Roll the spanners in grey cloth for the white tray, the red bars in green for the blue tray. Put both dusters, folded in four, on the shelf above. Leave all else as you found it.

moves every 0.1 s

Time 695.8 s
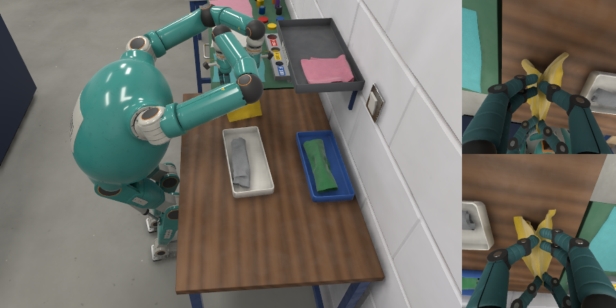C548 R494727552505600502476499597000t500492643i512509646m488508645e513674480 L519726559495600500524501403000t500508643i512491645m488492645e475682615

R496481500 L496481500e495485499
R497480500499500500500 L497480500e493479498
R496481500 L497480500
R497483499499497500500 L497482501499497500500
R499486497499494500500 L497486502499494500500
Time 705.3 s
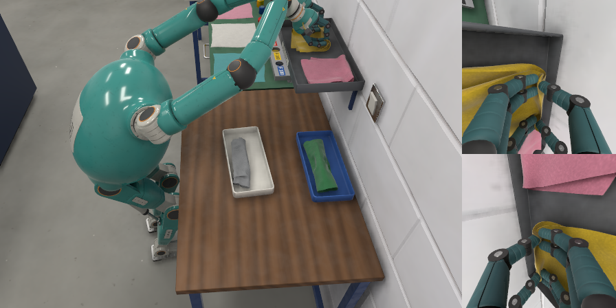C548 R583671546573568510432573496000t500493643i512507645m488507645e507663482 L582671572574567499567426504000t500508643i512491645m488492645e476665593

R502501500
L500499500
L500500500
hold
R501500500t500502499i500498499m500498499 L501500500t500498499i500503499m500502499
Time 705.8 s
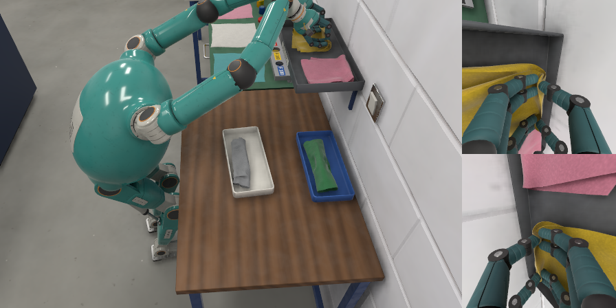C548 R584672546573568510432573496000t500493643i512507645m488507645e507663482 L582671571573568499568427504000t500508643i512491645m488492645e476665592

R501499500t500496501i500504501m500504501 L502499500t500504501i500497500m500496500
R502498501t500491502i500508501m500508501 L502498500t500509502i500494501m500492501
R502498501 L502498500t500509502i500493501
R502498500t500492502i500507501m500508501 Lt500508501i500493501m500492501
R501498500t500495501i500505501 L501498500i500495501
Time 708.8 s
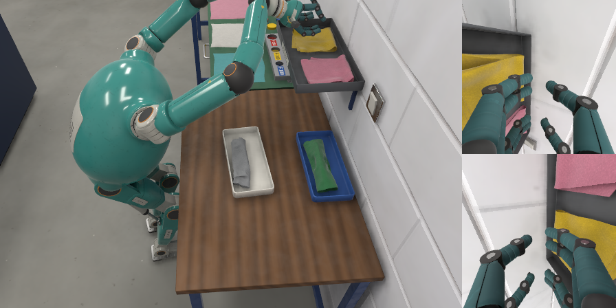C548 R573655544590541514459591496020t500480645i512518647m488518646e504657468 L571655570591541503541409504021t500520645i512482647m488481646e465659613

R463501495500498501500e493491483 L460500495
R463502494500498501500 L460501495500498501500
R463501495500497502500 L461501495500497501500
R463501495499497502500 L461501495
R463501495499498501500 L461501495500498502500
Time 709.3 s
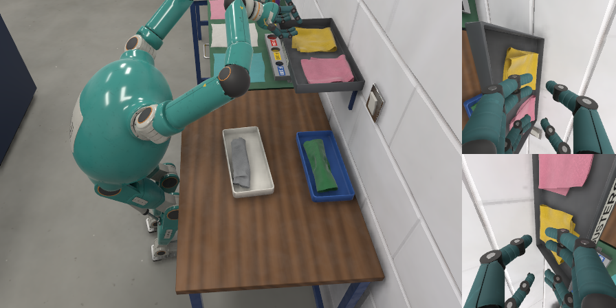C548 R553655542589542518458591494020t500480645i512518647m488518646e501653460 L549655567591541507541409506021t500520645i512482647m488481646e456655621

R463501495500498501500 L461501495500497502500
R463501495500498501500 L461501495
R464501495500498501500e491491494 L461501495500498501500e491497506
R465500495500498501500 L463500496500497501500e493497504
R468500496499498501500 L467501496e492495502
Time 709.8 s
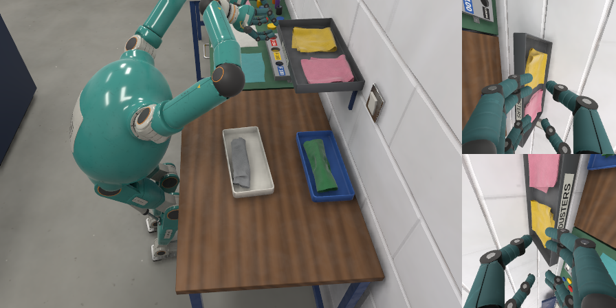C548 R533655540588543522458590493020t500480645i512518647m488518646e497650456 L528656565590543511542410508021t500520645i512482647m488481646e450653625

R475501497 L473500496500498501500
R481501498500499501500 L480501497
R490500499 L490500498
R497500499
L500500500
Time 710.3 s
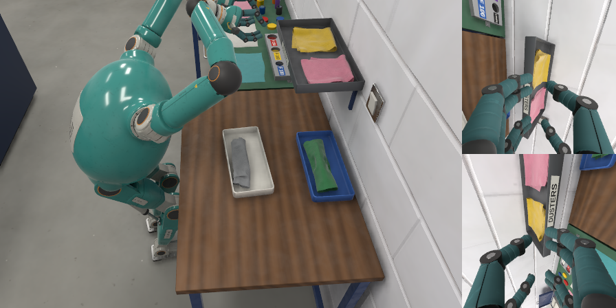C548 R524656539587544523457590492020t500480645i512518647m488518646e495648456 L519656564589544513543410509021t500520645i512482647m488481646e448651625

hold
Rt500497500i500504499m500504500 Lt500504500i500496500m500497500
R500502497 L498502503
R499505494499500501500t500496500i500504500m500504500 L496505505500499501500t500504500i500496500m500496500
R499506492t500495500i500505500m500505500 L494506506500499502500t500504500i500495500m500495500
R499506491499500502500i500505500 L494506506500499502500t500504500
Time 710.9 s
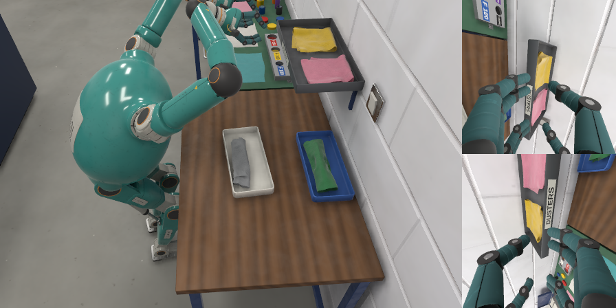C548 R524657537587545523456589491028t500477645i512522646m488522646e495648454 L518657565589545513544411509028t500524645i512478647m488478646e447651627

R499506491t500494500i500507500m500506500 L494506506t500506500i500494500m500494500
R499506492t500496500i500504500 L494506506500499501500t500504500i500496500m500496500
R499505492500499501500t500493500i500507500m500507500 L494506506500498502500t500506500i500493500m500493500
R498505492499499502500t500496500i500504500m500504500 L495505507t500503500i500496500m500496500
R498506492499500502500t500493500i500507500m500507500 L495505506500499502500t500507500i500493500m500492500
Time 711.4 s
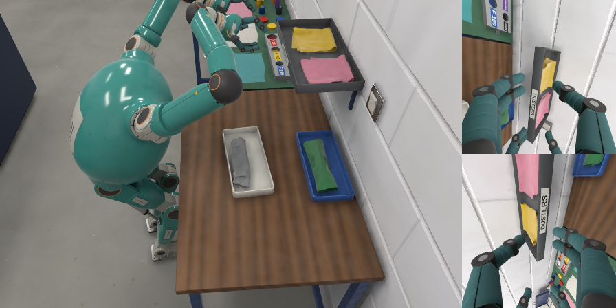C548 R523660532585547523454588489045t500468645i512531646m488531647e496650449 L514660569587547515546412510045t500531645i512469647m488470647e445652630

R498506492t500496500i500504500m500504500 L494506506t500504500i500497500m500496500
R499506492500500501500t500493500i500508500m500508500 L494506506500499501500t500508500i500492500m500492500
R499505492499500502500t500496500i500504500m500504500 L494505506500499501500t500504500i500496500m500497500
R499506492t500492500i500508500m500508500 L494505506500499502500t500508500i500492500m500492500
R498506492499500502500t500496500i500504500m500504500 L494505506500499502500t500503500i500496500m500496500
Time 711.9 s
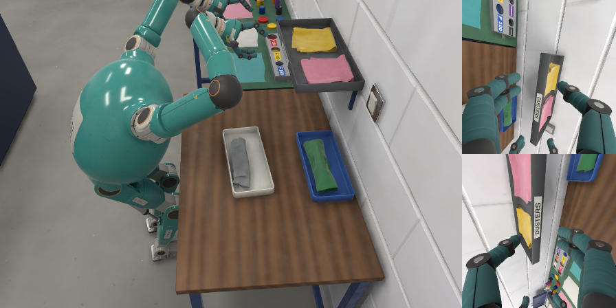C548 R522664528584550523452587488060t500460645i512538646m488538647e496652445 L511663572585549517548413511060t500539645i512462647m488462647e443654632

R498506492t500492500i500508500m500508500 L494506506500499502500t500508500i500492500m500492500
R499505492t500497500i500504500m500504500 L494506506t500503500i500496500m500496500
R499505492500499501500t500492500i500508500m500508500 L494506506499499501500t500508500i500492500m500492500
R498505492499499502500t500497500i500504500m500504500 L494505506499498501500t500504500i500496500m500496500
R498506492499500502500t500492500i500508500m500508500 L495505506500498502500t500509500i500492500m500492500
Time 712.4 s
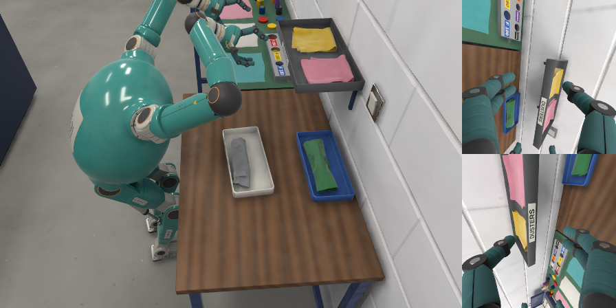C548 R521667523582552523450585487078t500452645i512547647m488547647e495654441 L507667575584552518550414513078t500548645i512453647m488453647e440655635

R499506492t500497500i500503500m500503500 L495506506t500504500i500496500m500496500
R499506491500500501500t500492500i500508500m500508500 L494506506500499502500t500508500i500491500m500492500
R498506492499500502500t500497500i500503500m500503500 L494506506t500503500i500497500m500497500
R499506492499500502500t500491500i500509500m500509500 L494506506500499501500t500508500i500492500m500492500e492500505
R499505492t500498500i500502500m500502500 L494506506500499502500t500502500i500498500m500497500
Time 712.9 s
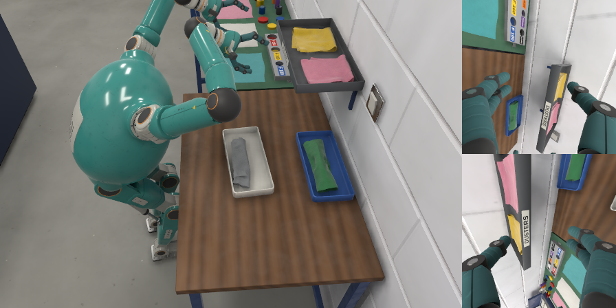C548 R520670519581554522448584487092t500445646i512554647m488554647e495656436 L505669578582554519552416513092t500555646i512446647m488446647e438656638

R498505492499500501500t500491500i500509500m500509500 L494505506500499502500t500508500i500491500m500491500
R498506492499500502500t500498500i500502500m500502500 L494505506500499501500t500502500i500497500m500497500
R499506492t500491500i500509500m500509500 L494505506500499501500t500509500i500491500m500491500
R499505492500499501500t500498500i500502500m500502500 L494506506500499502500t500503499i500498499m500498499
R499505492500499501500t500492500i500509500m500509500 L495506506500499502500t500508500i500491499m500491499
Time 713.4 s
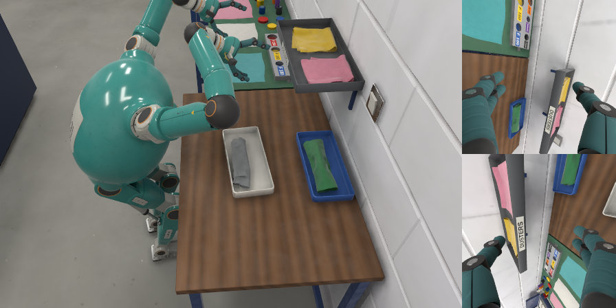C548 R520673515580556522446583485110t500436646i512563647m488563647e494658432 L501672582580556521554417514111t500564646i512436647m488436647e435657640

R499506492499500502500t500494500 L495505506500499501500t500506500
R499504495 L497503504500499501500m500494500
hold
Rt500499500 Lt500501500
hold
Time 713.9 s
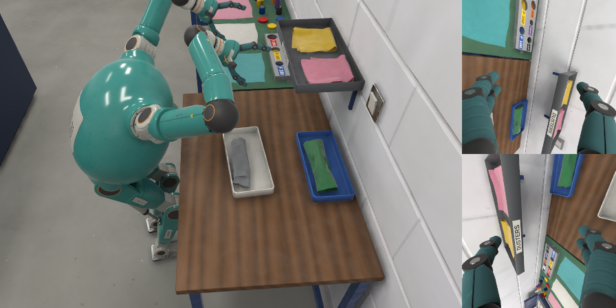C548 R519674512579558522445582485124t500429646i512571647m488571647e493659430 L500674584579557522555418515125t500571646i512429646m488429646e434658641

hold
hold
hold
hold
hold
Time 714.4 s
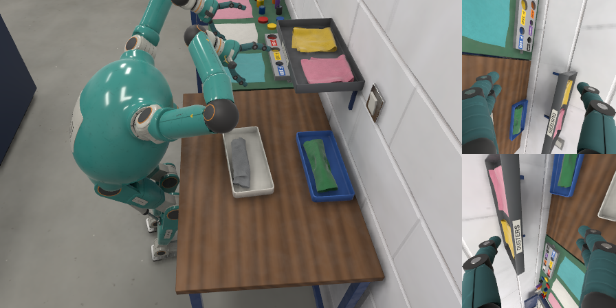C548 R519674512579558522444582485125t500428646i512571647m488571647e493659430 L500674584579557522555418515126t500572646i512429646m488429647e434658641

hold
hold
hold
hold
hold
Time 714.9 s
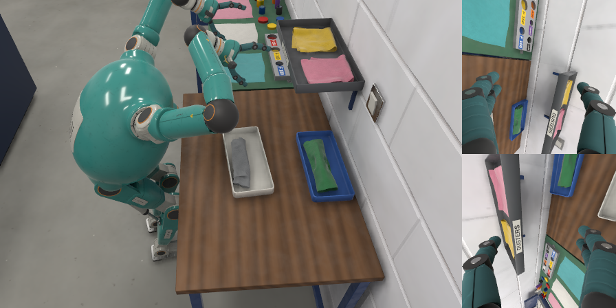C548 R519674512579558522444582485125t500428646i512571647m488571647e493659430 L500674584579557522555418515126t500572646i512429646m488429647e434658641

done
